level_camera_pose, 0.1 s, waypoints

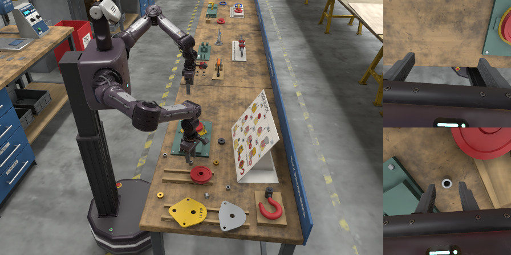R -14 1013 1107, 0 100 0, -51 0 -86, 40. L -17 892 1596, -1 100 0, -17 0 -99, 110. Base. Camera 1920, -1 60 80, 100 1 0
R497753527500600500449500414040 L496723649499600500483500401110 B500500500

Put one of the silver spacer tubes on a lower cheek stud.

R497754526500600500448500415040
